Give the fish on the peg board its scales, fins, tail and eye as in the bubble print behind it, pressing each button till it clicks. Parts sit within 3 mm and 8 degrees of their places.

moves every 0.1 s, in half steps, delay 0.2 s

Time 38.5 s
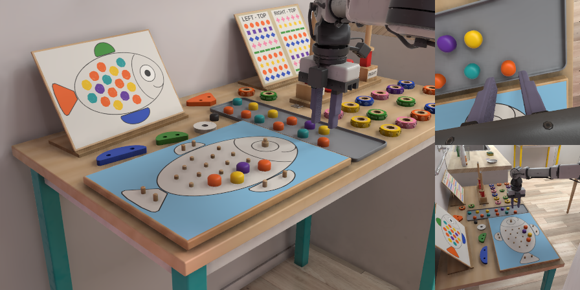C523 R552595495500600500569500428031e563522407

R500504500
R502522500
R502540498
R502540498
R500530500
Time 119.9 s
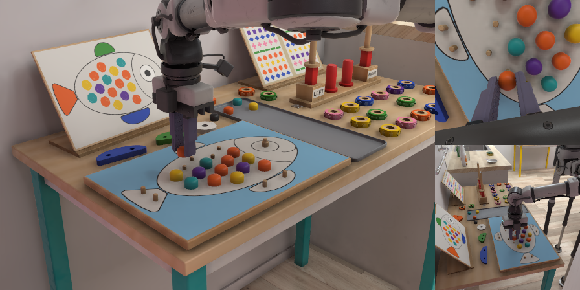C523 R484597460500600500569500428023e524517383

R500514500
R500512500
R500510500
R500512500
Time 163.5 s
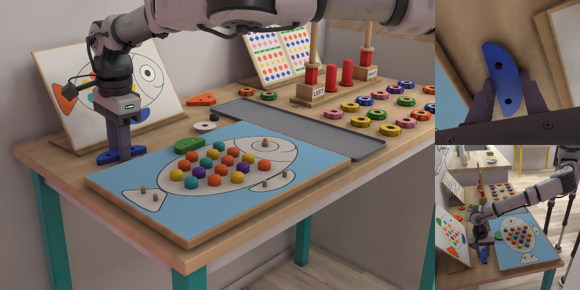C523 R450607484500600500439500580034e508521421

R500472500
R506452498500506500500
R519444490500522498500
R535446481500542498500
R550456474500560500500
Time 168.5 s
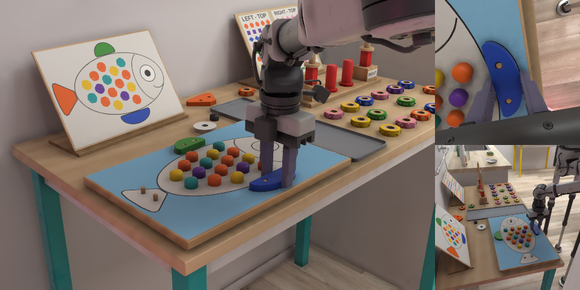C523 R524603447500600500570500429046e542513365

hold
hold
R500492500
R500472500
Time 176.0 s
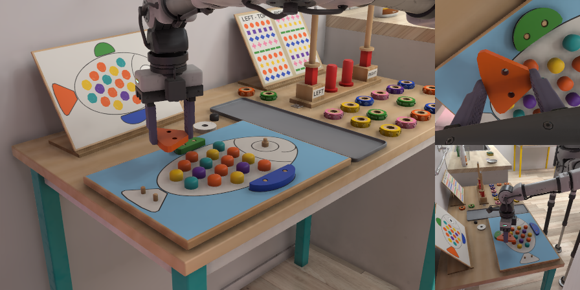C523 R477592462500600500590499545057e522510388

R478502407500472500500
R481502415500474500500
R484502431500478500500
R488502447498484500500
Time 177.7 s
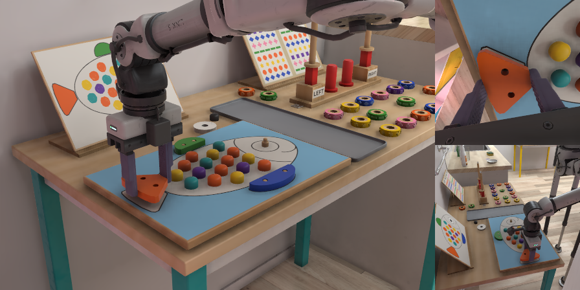C523 R471600435500600500572500569057e531512375

R500522500
R500526500502500500500
hold
hold
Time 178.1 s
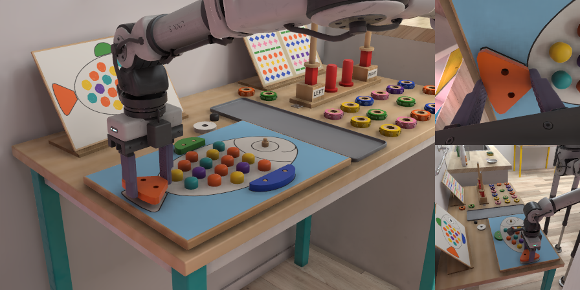C523 R471600435500600499572501569057e531512375

hold
R500506498
R500490498
R500468498
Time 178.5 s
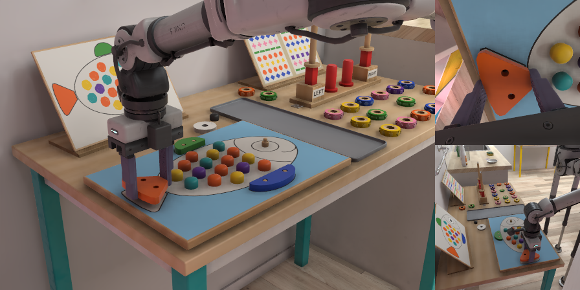C523 R471600435499600500572501569057e532513375

R500450500
R502464500
hold
hold
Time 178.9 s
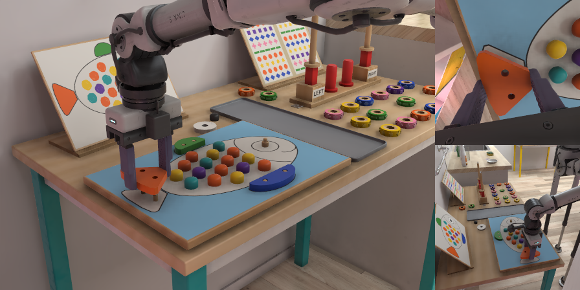C523 R471593435500600500573500569057e533509374

R500514498
R500528498500498500500
R500532500
R500528500
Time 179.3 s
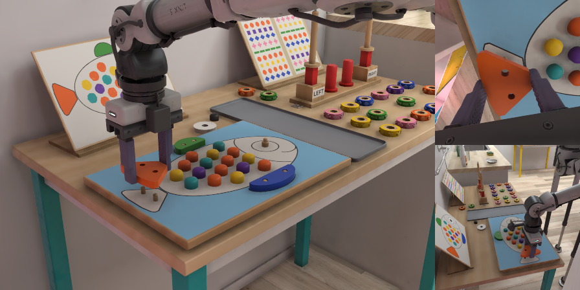C523 R471595434500600500572500569057e533510374

R500522500
R500518500
R500514500
R502516500
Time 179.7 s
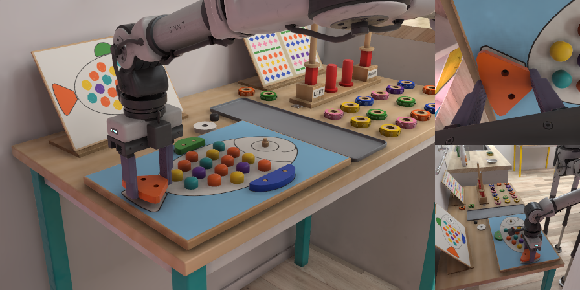C523 R471601434500600500572500570057e532513375

R502512500
R502508500
hold
hold
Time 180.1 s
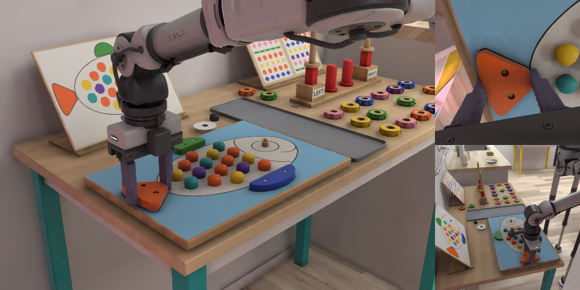C523 R471603434500600500572500569057e531514375

R502502500500500500510
R502502500500500500508
hold
hold
R502498502
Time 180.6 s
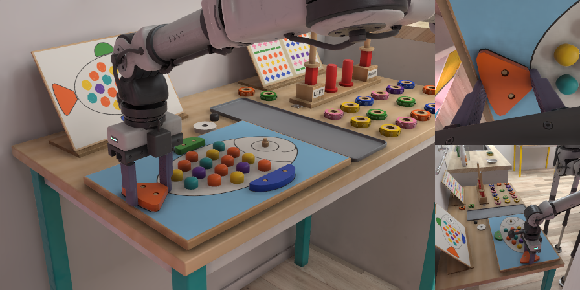C523 R471603434500600500572500570066e531514375

R502478502
R500456504
R504452524
R512460551
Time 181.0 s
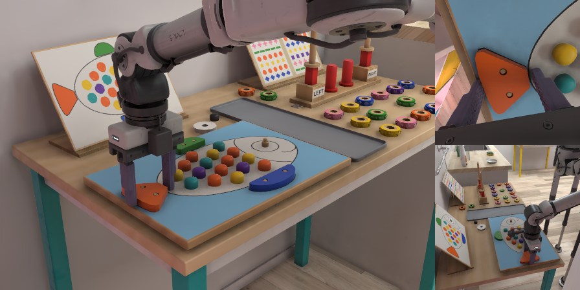C523 R471600435500600500572500569065e532511374

R518472579
R522480599
R527490612
R530496618
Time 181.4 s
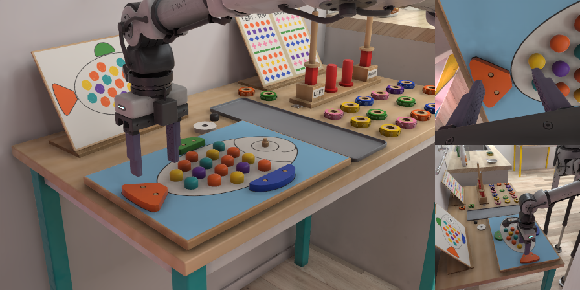C523 R474592447500600500572500569065e527507382

R530498620
R528500620
R528502620
R530502620
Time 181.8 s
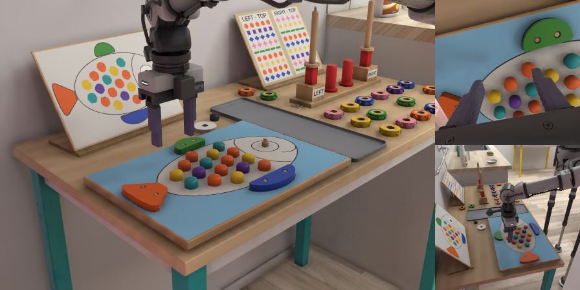C523 R480591473500600500572500569065e518507398

R530500620500502500500
R528500618
R525504610
R522512597
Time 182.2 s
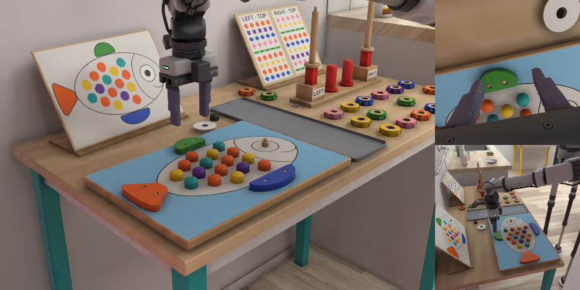C523 R486591499500600499572500569065e511509419

R518524575
R514530553
R506520528
hold
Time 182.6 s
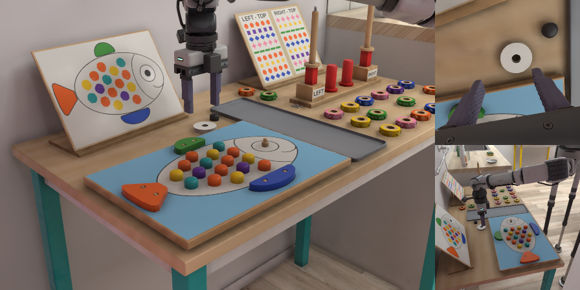C523 R491595518500600499573500569065e508513435

R500500500
hold
R500504500500500500497
R500522498
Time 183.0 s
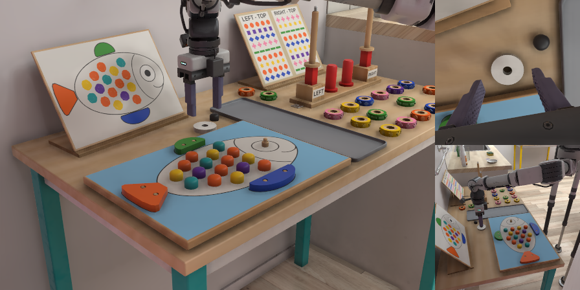C523 R491597520500600500572500569065e508514436

R502542498
R502544500
R500534500
R498520500
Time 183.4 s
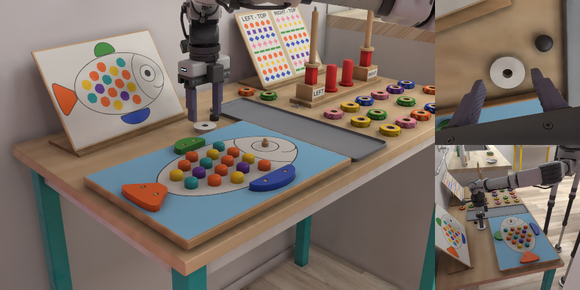C523 R491602520500600499572500569062e508517436

R500512500
hold
hold
hold
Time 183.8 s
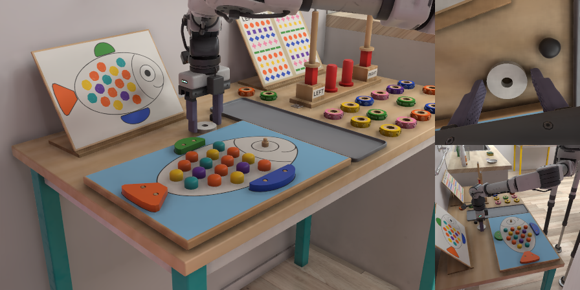C523 R491607520500600499572500569062e507519437

R500500498502500500460
R500500498502500500460
R500500500500500500460
hold
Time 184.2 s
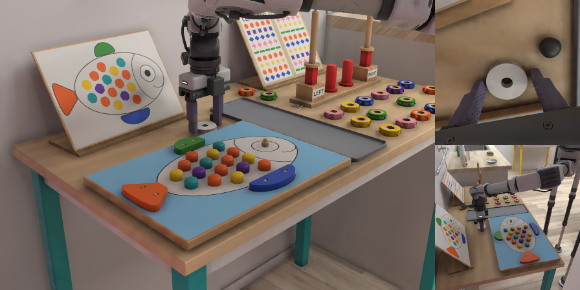C523 R491607520500600500572500569062e507519436

hold
R500500500500500500460
R500500500500500500490
R500500500500500500490
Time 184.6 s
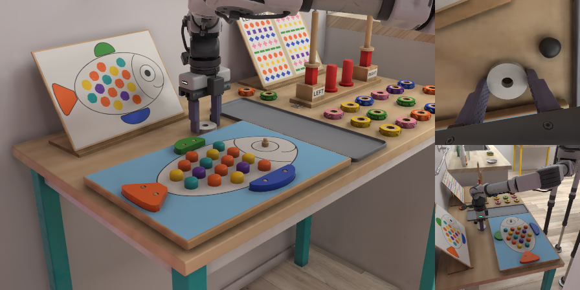C523 R491607520500600500572500569051e507519436

R500488500500500500490
R500468500
R507450489
R524442472
R544446452
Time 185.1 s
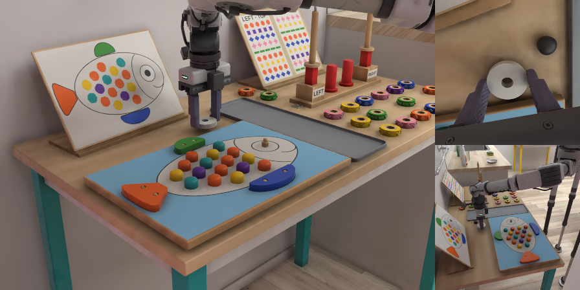C523 R492601519500600500573500569051e508515435

R561456435
R570472422
R577486415
R578496417
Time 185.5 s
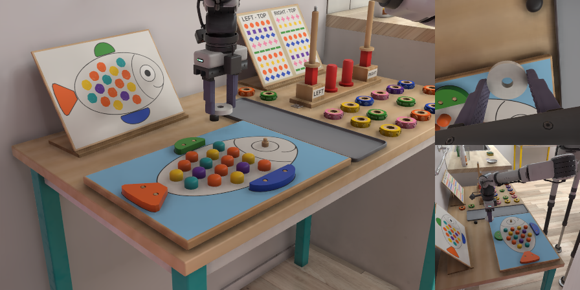C523 R504591506499600500573500569051e511506421

R572500424e522492428
R559502437e515520433
R544504454500500498500e510528447
R528504472
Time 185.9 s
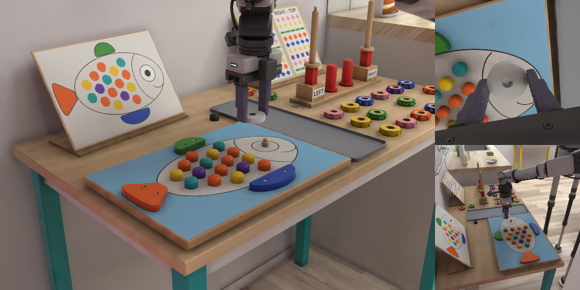C523 R519591490499600500573501569051e516504405

R513502487
hold
hold
hold
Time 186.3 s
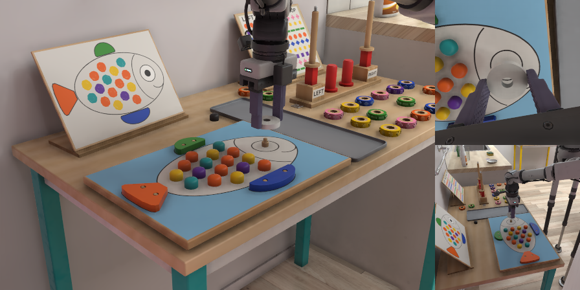C523 R523591486500600500573500569051e517505401

R498520500
R498540500
R498540500
R500530500
R500522500
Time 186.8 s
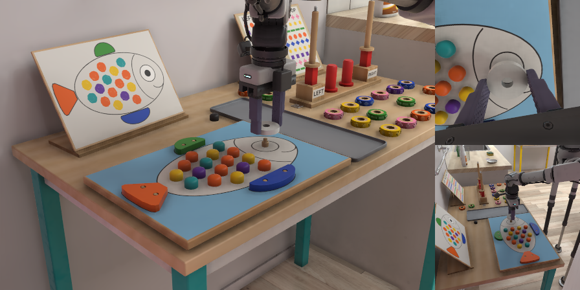C523 R522597486500600500572500569051e515509402

R500518500
R500514500
R500510502
R500508500
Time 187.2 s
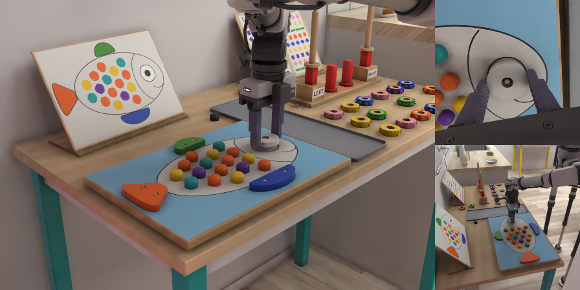C523 R522601486500600500572500569051e515511403

R500506500
R500504500
hold
hold
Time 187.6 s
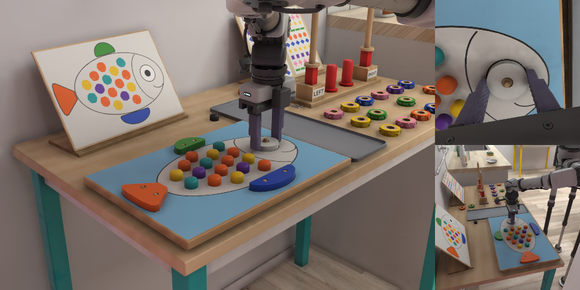C523 R522603486500600500572500569051e514512403

R500500500
hold
hold
hold
R500500500500500500511
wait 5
R500492500
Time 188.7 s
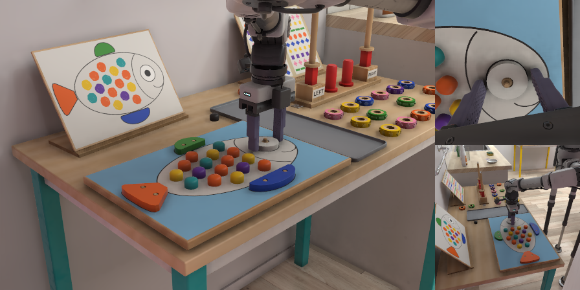C523 R522603486500600500572500569062e514512403

R500470500
R500460500
R500476500
hold
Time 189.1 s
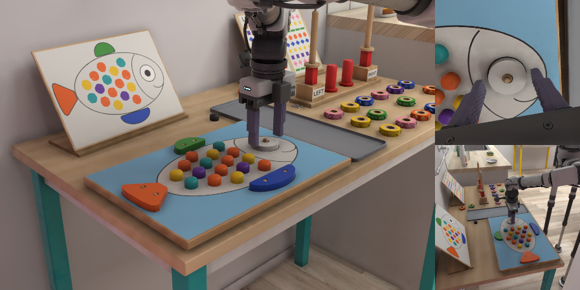C523 R522598486500600500572500569062e515509402

hold
R500500500
R500498500500500500468
R491488517
R479476538
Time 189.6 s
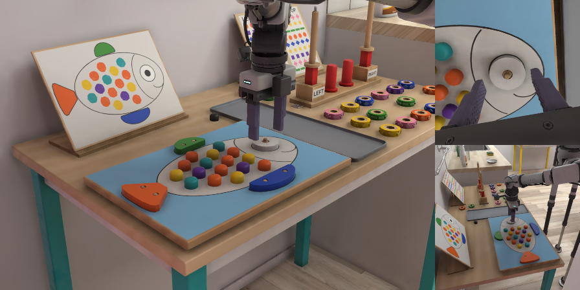C523 R522597486500600500573500569062e516508402

R467476561
R458484580
R453494592
R450500596
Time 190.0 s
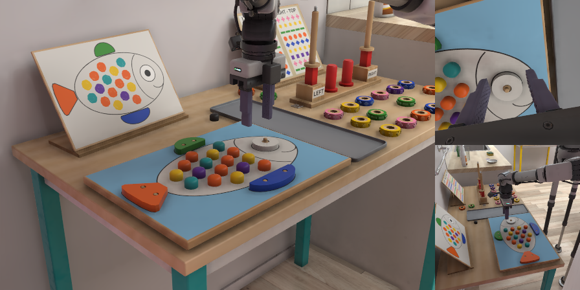C523 R516592498500600500573500569035e512508412

R448502599
R448500601
R449504594
R457510584
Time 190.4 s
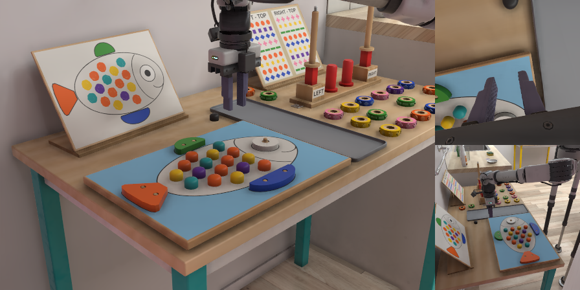C523 R505592520501600500572500569030e508512432

R465518565
R474526548
R484520527
R495508510500500502500
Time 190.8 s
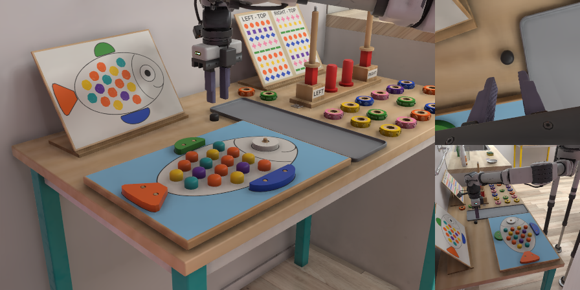C523 R497596534501600500573500569030e508518447

hold
hold
R500522500
R500542500
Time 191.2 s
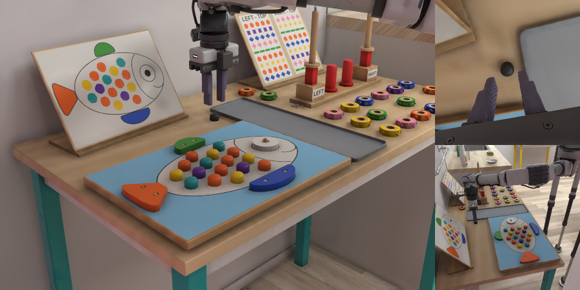C523 R496597536500600500573500569030e508519449

R500544500
R500532500
R502520500
R500512500
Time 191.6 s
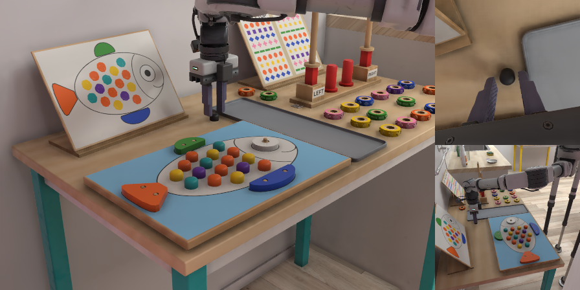C523 R496605536500600500572500569030e508523450

R500506500
hold
hold
R500500500500500500470
